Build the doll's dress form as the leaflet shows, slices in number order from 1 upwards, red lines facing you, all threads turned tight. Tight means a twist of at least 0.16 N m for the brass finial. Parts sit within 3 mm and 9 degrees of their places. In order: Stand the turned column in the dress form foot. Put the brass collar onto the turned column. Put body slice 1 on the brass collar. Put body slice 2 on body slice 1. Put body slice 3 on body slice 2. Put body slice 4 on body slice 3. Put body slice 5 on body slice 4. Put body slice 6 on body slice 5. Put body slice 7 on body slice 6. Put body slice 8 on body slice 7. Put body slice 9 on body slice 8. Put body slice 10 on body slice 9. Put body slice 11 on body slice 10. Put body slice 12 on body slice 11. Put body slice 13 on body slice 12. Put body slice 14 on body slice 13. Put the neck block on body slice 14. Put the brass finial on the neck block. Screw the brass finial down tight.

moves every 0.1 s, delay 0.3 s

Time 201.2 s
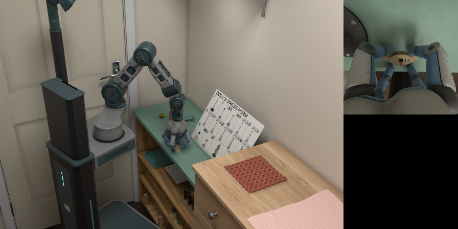C530 R508821717499600499470499405051t500464657i534500657m500534656r465500656e469696726

hold
R493501496501501500500
R486501493501502500500
R483501491500502500500
R484500492
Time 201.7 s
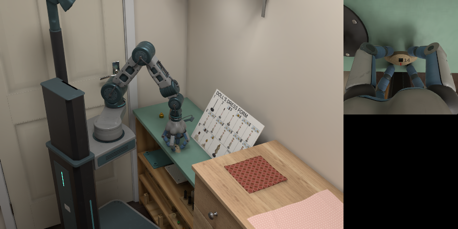C530 R507821717500600500470500405053t500464658i536500657m500536657r464500657e468696726

R485500493
R487500494
R493500497
hold
R500500500
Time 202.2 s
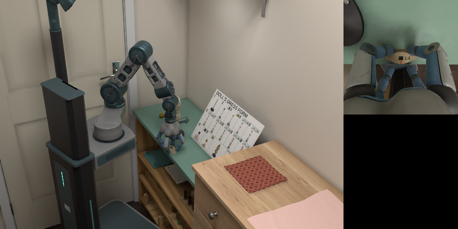C530 R499821713500600500468500405053t500464658i537500657m500536657r463500657e464694724

hold
R500500500500501500500
hold
hold
R500500500500499500500t500491500i509500500m500509500r491500500
R500500499
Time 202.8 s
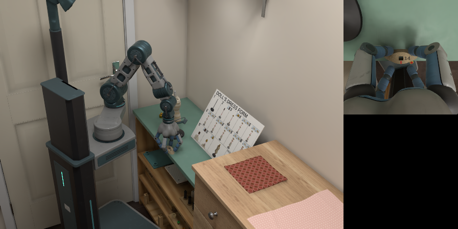C530 R498821712500600500467500406053t500464658i537500657m500536657r463500657e464694724

R501501495502500497500
R503503491503501494500
R504504488504501491500
R504504487504500491500
R503504488504500491500
R503504489504500492500
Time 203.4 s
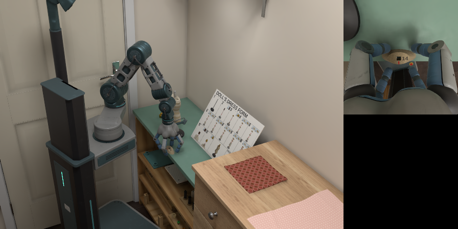C530 R499822710506600503467504406071t500455658i546500658m500545657r454500657e463694720

R502502493
R501501497501500498500
hold
hold
R500501500t500506500i494500500m500495500r505500500
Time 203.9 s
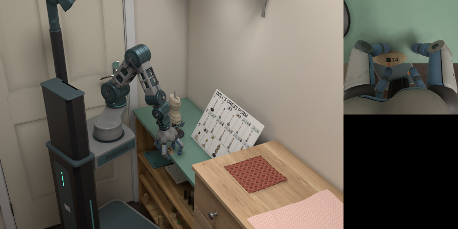C530 R501823705518598509469514406072t500454658i546500657m500545657r454500657e462694713

Rt500512500i488500500m500488500r511500500
Rt500512500i488500500r511500500
Rt500513500i488500500m500489500r511500500
R499503499499500501500t500503498i499500499m500499499r502500499
Rt500505497i497500498m500497498r507500497
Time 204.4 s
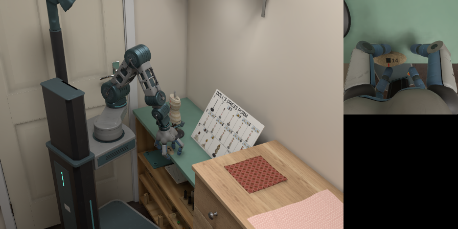C530 R501823705519598509469515406058t500460658i539500658m500538657r461500657e462694713

Rt500506497i498500498m500496498r509500496
Rt500508498i496500499m500494498r511500497
Rm500496499r509500497
Ri498500500r509500498
hold
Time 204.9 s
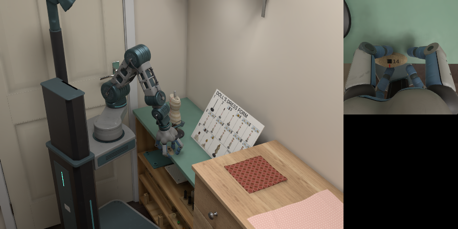C530 R501823705519598509469515406049t500462657i533500656m500530655r463500657e462694713

hold
R499503499500500499500
R499503499501500497500
hold
Ri500499500r509499497
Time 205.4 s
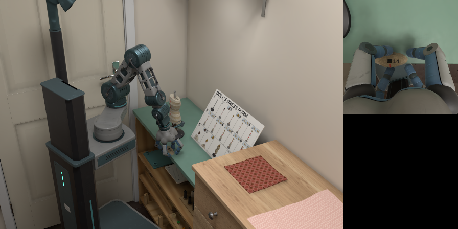C530 R501823705519598509469515406046t500462657i531500656m500527655r463500657e462694713

hold
Ri500499500r509499497
Ri500499500r509499497
R499501500i501499500r509499497
R499499500i501499500r509499497
R500497500i496500499r509499498
R501494500r509499498
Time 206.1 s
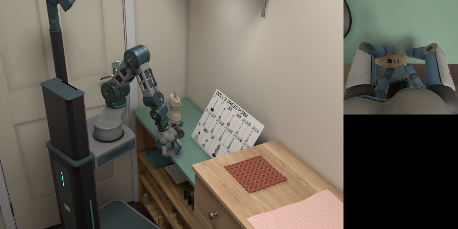C530 R501823705522597511470517406046t500463657i531500656m500527655r463500657e461694712

R502491501r510499497
R505490502
R505493503
hold
R501499500
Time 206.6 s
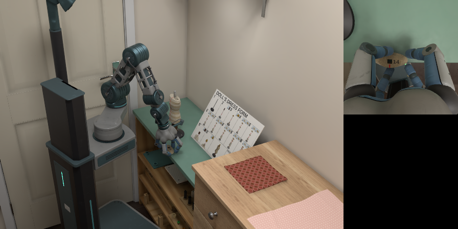C530 R502820705521597510470516406044t500464657i527500655m500527655r462500657e460693714

hold
hold
R500490500
R500478501
R500466503
